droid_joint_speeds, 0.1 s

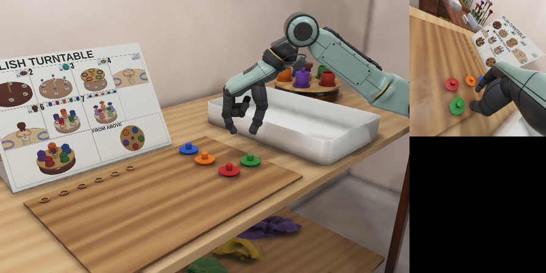R joints -41 9 116 0 -88 -1, 461 355 897, 0 -1 -100, 75 66 -1, 14, tips 19 33 149, 21 80 150, 8 53 90, -13 48 80. Torso joints 645. Base. Camera -123 1044 1245, 67 -64 -38, -69 -72 -1

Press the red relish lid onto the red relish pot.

[-0.31, 0.12, -0.35, 0.03, 0.26, -0.03, 0.88, 0.000, 0.000, 0.000, 0.000, 0.000, 0.000, 0.000, 0.000, 0.000, 0.000, 0.000, 0.000, 0.000, 0.000, 0.000, 0.00]
